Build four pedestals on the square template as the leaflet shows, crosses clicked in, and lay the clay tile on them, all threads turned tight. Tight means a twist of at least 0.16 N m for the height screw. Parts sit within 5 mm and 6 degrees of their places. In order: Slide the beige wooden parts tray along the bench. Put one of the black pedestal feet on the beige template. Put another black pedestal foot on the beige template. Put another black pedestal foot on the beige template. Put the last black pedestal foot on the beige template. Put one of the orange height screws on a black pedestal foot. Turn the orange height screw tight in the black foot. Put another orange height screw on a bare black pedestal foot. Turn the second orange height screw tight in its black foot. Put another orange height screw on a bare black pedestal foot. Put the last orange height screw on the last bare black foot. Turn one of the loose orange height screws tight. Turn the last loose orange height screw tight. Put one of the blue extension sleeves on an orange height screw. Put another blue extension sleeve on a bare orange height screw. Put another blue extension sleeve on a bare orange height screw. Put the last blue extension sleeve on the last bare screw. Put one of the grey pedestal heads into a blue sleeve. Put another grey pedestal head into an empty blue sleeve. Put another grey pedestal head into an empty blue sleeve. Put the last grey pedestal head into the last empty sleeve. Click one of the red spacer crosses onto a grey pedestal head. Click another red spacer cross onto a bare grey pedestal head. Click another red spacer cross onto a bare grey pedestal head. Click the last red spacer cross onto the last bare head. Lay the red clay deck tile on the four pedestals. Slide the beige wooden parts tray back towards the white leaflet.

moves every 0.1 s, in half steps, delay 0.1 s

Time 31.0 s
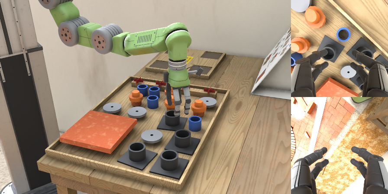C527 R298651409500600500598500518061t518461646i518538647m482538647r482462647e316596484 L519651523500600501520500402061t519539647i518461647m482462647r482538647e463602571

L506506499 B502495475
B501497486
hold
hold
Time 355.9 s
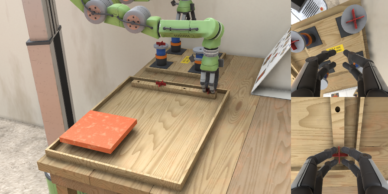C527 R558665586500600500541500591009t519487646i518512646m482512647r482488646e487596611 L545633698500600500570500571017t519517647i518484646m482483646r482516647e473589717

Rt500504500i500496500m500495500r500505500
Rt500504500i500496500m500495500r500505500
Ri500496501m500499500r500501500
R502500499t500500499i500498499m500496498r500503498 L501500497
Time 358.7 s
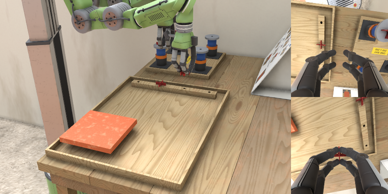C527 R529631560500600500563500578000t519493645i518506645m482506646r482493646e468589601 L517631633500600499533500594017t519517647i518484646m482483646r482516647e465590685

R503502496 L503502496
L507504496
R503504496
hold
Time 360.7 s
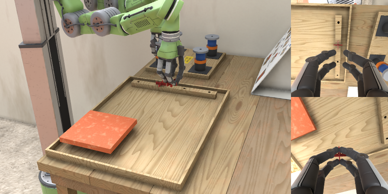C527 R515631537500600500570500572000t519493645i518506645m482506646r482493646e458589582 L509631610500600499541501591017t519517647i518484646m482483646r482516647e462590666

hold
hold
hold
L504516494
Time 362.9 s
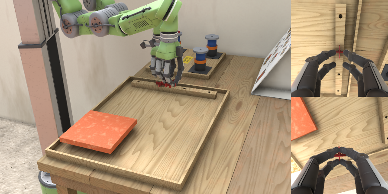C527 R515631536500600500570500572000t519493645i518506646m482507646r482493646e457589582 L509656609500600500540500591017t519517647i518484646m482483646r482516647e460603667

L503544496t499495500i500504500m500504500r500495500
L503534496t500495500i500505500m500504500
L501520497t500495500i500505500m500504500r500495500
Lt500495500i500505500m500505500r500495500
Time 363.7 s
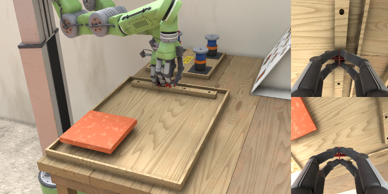C527 R515631536500600500570500572000t519493645i518506646m482507646r482493646e457589582 L508665609500600499540501592000t518508647i518491647m482491646r482508647e460606668

L503500496t500496498i500505498m500503499r500495498
L503482496t500493496i500509495m500507496r500490495
L504456498t500489496i500514494m500511494r500485493
L502426499i500514493m500512493
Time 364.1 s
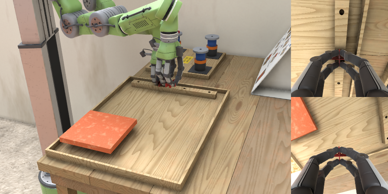C527 R515631536500600500570500572000t519493645i518506646m482507646r482493646e458589582 L508664609500600499540500592000t518507647i518492647m482493647r482508647e460606667

R504502500 L503406501t500491496i500514494
R518502514500498500500 L513396514501496502500m500512494
R535504530500496500500 L527398533503492501500
R554504551500494500500 L544416559503486501500
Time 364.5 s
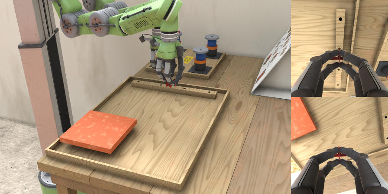C527 R516631537500600500569500572000t519493645i518506646m482507646r482493646e458589582 L509645610500600499539501592000t518505647i518492646m482493646r482506646e461600667

R568504571500494500500 L553440576501482502500
R575502586500492500500 L558468592501478502500
R577502594500492500500 L556492597501478502500
R573502598502492499500 L551502600503478501500
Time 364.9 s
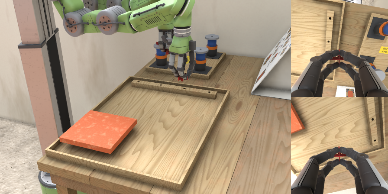C527 R528631551500600500566500575000t519493645i518506646m482507646r482493646e465589588 L519631625500600499528501596000t518506647i518492646m482493646r482506646e465594674

R568502603502492499500 L547504600503476501500
R564502607502492499500 L540502601503476501500
R560502609499490498500 L536504600502478499500
R554502614499490498500 L532504602502478499500
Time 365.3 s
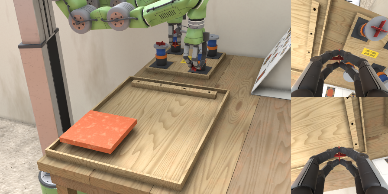C527 R543631573500600500561500579000t519493645i518506646m482507646r482493646e473588597 L528631646500600499512501599000t518506647i518492646m482493646r482506646e468595685

R548502617502492499500 L528504602501476502500
R544502621502492499500 L522502600501476502500
R539502621502492499500 L518502600501478502500
R532502625502490499500 L512502601503478501500
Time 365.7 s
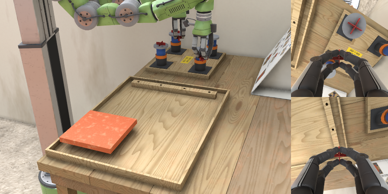C527 R553631598500600500556500583000t519493645i518506646m482507646r482493646e480587609 L534632668500600499495501600000t518506647i518492646m482493646r482506646e468597697

R526500625502490499500 L506502599502478499500
R519502629500492500500 L503502597502478499500
R514502629500492500500 L501502598503478501500
R508502625502492499500 L497502593501478502500
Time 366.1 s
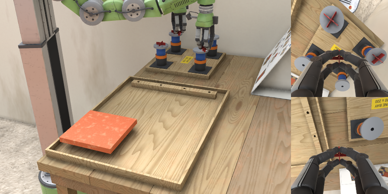C527 R558631625500600500551500586000t519493645i518506646m482507646r482493646e484586622 L535632689501600499479501598000t518506647i518492646m482493646r482506646e466598707

R503500615502492499500 L492502584501480502500
R498500592502494499500 L491502564501484502500
R497502566502496499500 L493500546503488501500
R499502534 L495502522502492499500
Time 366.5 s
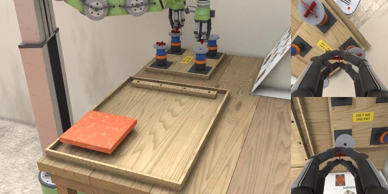C527 R559631649500600500546500589000t519493645i518506646m482507646r482493646e485584634 L534632707500600499466501594000t518506647i518492646m482493646r482506646e463597714

Re498484510 Le484462508
L501502497
Le491458504
hold
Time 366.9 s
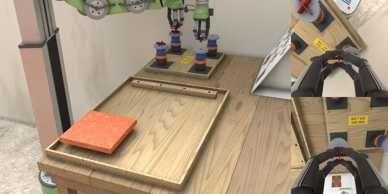C527 R559631654500600500545500589000t519493645i518506646m482507646r482493646e485582637 L533632711501600499462501593000t518506647i518492646m482493646r482506646e462598715

hold
B501497501
Li500515493r500488495 B503495503
hold
hold
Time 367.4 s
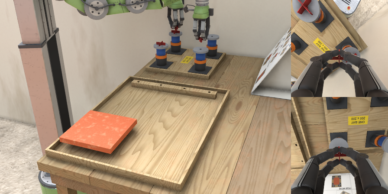C527 R559630654500600500545500589000t519493645i518506646m482507646r482493646e485582636 L533632711501600499462501592000t518506647i518492646m482493646r482506646e462598715

hold
hold
hold
hold
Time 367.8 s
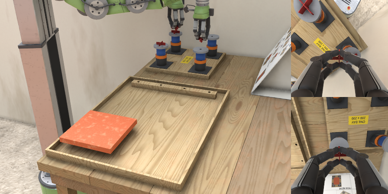C527 R559630653500600500545500589000t519493645i518506646m482507646r482493646e486582635 L533632710501600500462501592000t518506647i518492646m482493646r482506646e462598714

hold
R502514495
R501526493
R501532493500498500500
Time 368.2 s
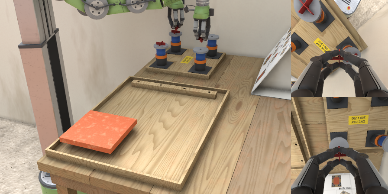C527 R559631653500600500545499589000t519493645i518506646m482507646r482493646e486582635 L533632710501600500462501592000t518506647i518492646m482493646r482506646e463598714

R503530496
R504520498
hold
hold
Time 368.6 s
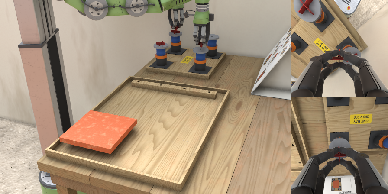C527 R559636652500600500544500590000t519493645i518506646m482507646r482493646e485585635 L533632710501600500462501592000t518506647i518492646m482493646r482506646e463598714

hold
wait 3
R498510501
R495516503500502500500
R496516502
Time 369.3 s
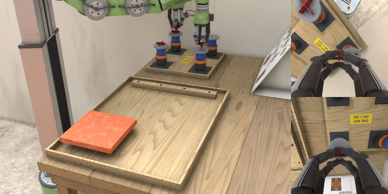C527 R559637653501600500544499590000t519493645i518506646m482507646r482493646e485586635 L533632710501600500462501592000t518506647i518492646m482493646r482506646e463598714

R500512500
R502514499m500486493r500514493
R504518498
R504520498
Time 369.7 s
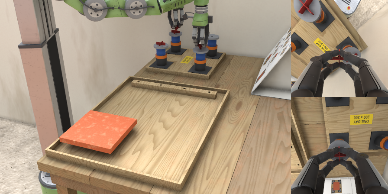C527 R558639653501600500545499589000t519493645i518506646m482506646r482493646e484588635 L533632710501600500462501592000t518506647i518492646m482493646r482506646e463598714

R504514498
R502510499
hold
hold
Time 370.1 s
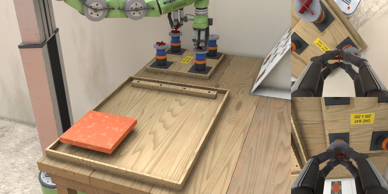C527 R558641653501600500545499589000t519493645i518506646m482506646r482493646e484589635 L533632710501600500462501592000t518506647i518492646m482493646r482506646e463598714

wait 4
Rt500517491i500476487m500472483r500528483
Rt500531479i500459468m500456463r500544463
R501506497501498502500t500538468i500451451m500449445r500551446
R501508497t500538468i500451451m500449445r500551446
R504516498
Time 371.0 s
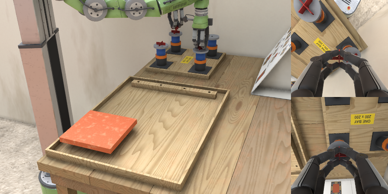C527 R558642653500600501544499590000t519495644i518505645m482505645r482495645e484589635 L533632710501600500462501592000t518506647i518492646m482493646r482506646e463598714

R504528498t500536470i500451451
R501538497m500449447
R501546497t499536470i500451449r500551448
R501550497
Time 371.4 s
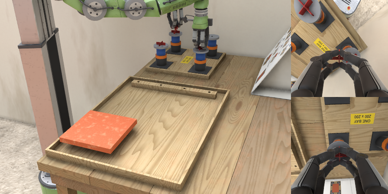C527 R558642653502600501544498590000t519495644i518505645m482505645r482495645e485589635 L532631710501600500462501592000t518506647i518492646m482493646r482506646e463598714

R501552497
hold
hold
R501538497
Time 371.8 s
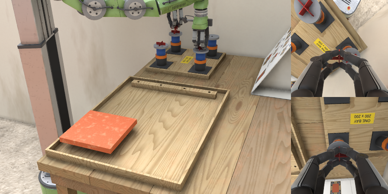C527 R558642653502600501544498590000t518495644i518505644m482505645r482494645e485589635 L532631710501600500462501592000t518506647i518492646m482493646r482506646e463598714

R501522497
R501510497
R501498497
R501494497
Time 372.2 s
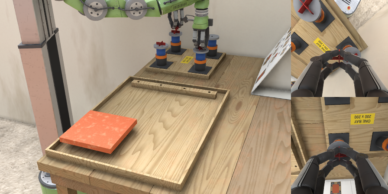C527 R559642653500600501544499590000t518495644i518505644m482505645r482495645e485589635 L534632710501600500462501592000t518506647i518492646m482493646r482506646e463598714

R501492497
hold
hold
hold
